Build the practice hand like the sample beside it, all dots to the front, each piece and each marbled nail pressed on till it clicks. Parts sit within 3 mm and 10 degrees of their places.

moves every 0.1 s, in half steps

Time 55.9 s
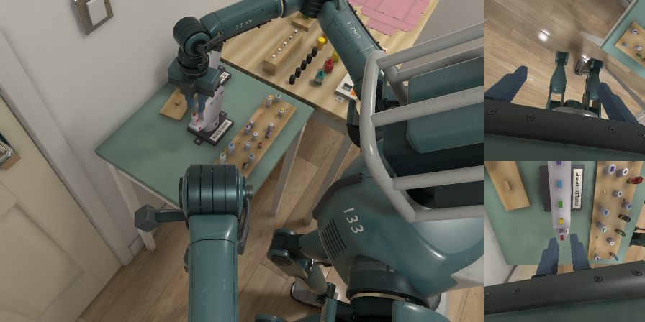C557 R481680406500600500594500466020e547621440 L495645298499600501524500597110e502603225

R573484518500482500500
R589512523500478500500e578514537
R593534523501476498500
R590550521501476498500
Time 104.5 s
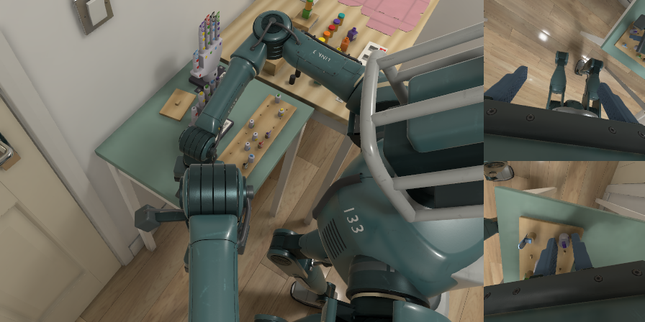C557 R484715364500600500401500511024e523638423 L495645298499600501524500597110e502603224

Re498496496
hold
hold
R500498500
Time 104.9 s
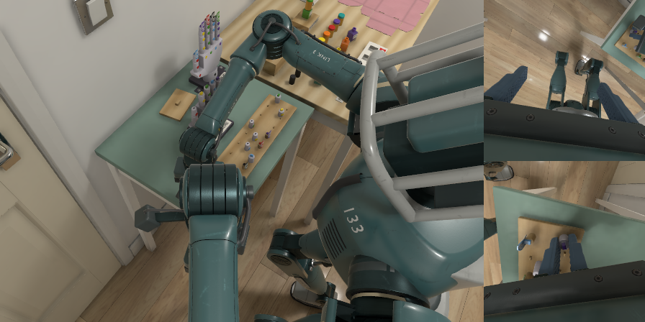C557 R484716364500600500401500511015e523638423 L495645298499600501524500597110e502603224

R500484500500506500500
R499468502500512500500
R501456514500528500500
R504450528500546500500
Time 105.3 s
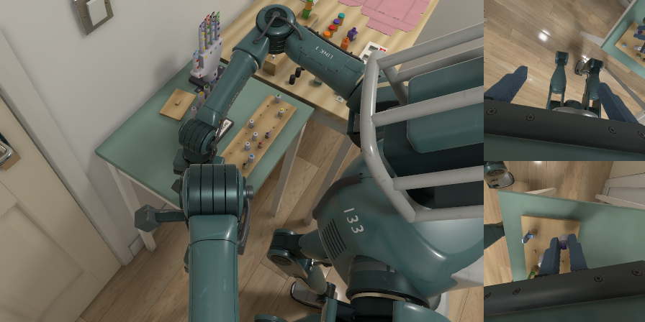C557 R484709366500600500403500525015e524635424 L495645298499600501524500597110e502603224

R505448538500564500500
R504450540500574500500
R505454543500580500500
R505456543500580500500e532472524
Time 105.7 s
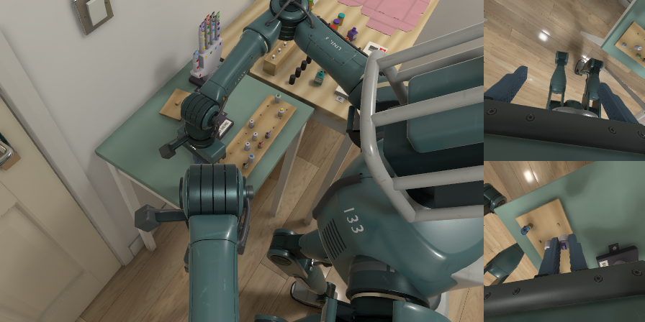C557 R485699374500600500430500571015e530630430 L495645298499600501524500597110e502603224

R506456545500580500500e535470523
R505454547500582500500e537474524
R506456548498582499500e536478522
R506458548500580500500
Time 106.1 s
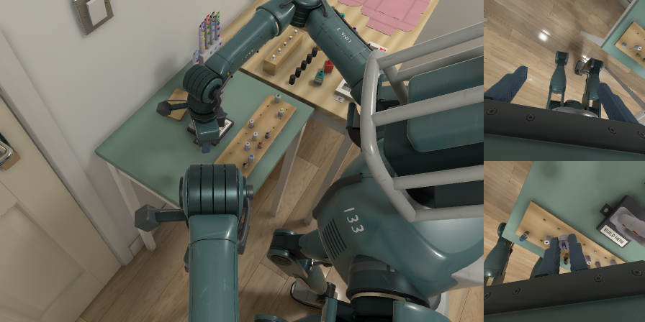C557 R487689384500600499480500598015e538624435 L495645298499600501524500597110e502603224

R506460548501580498500
R506458548501582498500
R506458548500582500500
R506458548500582500500
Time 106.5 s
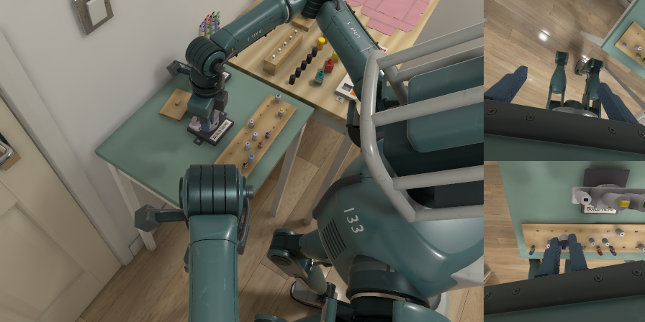C557 R488681393500600500538500593015e545621439 L495645298499600501524500597110e502603224

R505458550500580500500e534482513
R505460550500580500500e532480510
R505460550500582500500
R508462549500582500500
